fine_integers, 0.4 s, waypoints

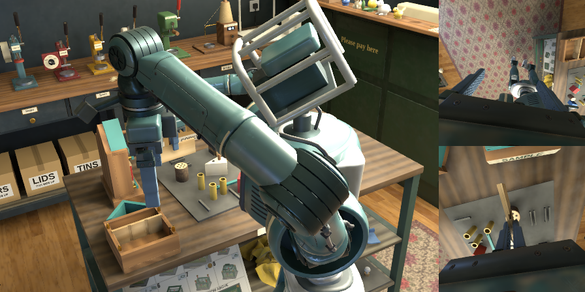R 329 -595 155, 1 -1 -100, 43 -90 1, 7. L 327 228 535, 0 0 -100, 0 -100 0, 110. Base. Camera 257 877 935, -5 -88 -48, -100 9 -5
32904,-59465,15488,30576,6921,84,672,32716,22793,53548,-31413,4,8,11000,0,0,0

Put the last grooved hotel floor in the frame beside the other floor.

36480,-44566,15283,30668,6805,-5,0,32721,22805,53543,-31423,10,4,11000,9,6,1
